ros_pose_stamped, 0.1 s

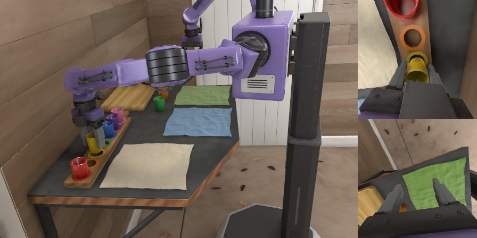R 427 -303 142, 0 0 -100, -100 -8 0, 70. L 529 429 61, 0 0 -100, 99 -11 0, 48. Base. Camera -89 1148 540, 36 -83 -42, -93 -36 -8
right_pose: {position: {x: 0.4272, y: -0.3030, z: 0.1424}, orientation: {x: 0.734, y: -0.679, z: 0.001, w: 0.001}}
right_gripper: {position: 0.0696}
left_pose: {position: {x: 0.5288, y: 0.4291, z: 0.0610}, orientation: {x: -0.744, y: -0.668, z: -0.001, w: 0.000}}
left_gripper: {position: 0.0478}
base: {forward: 0.0000, left: 0.0000, turn_left: 0.000}

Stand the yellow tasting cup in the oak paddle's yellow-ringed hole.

right_pose: {position: {x: 0.4273, y: -0.3030, z: 0.1423}, orientation: {x: 0.734, y: -0.679, z: 0.000, w: 0.001}}
left_pose: {position: {x: 0.5290, y: 0.4291, z: 0.0594}, orientation: {x: -0.744, y: -0.668, z: 0.000, w: 0.000}}
left_gripper: {position: 0.0441}
